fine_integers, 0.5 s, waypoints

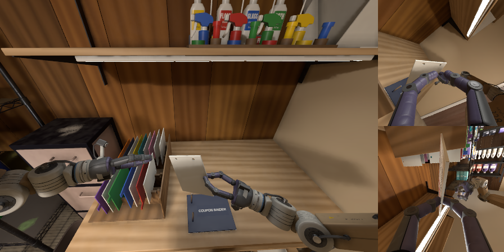R 388 -79 1104, 46 88 12, -89 45 12, 0, tips 0 -6 145, 0 8 146. L 398 123 1197, 32 -94 -8, -50 -24 83, 12, tips 0 14 146, 0 -14 147. Base. Head -2 32. Camera 106 -3 1503, 85 -3 -53, -3 -100 0
38850,-7934,110413,-7128,13528,9823,0,0,-603,14468,0,761,14570,39773,12311,119733,16810,-2143,6921,1194,0,1434,14564,0,-1420,14674,0,0,0,-334,5590

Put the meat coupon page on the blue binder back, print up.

36814,-9250,105069,-10831,12132,2174,0,0,1909,12845,0,-3026,11800,39769,12308,119734,16812,-2145,6923,1185,0,1502,14572,0,-1464,14675,11,4,0,-315,5600
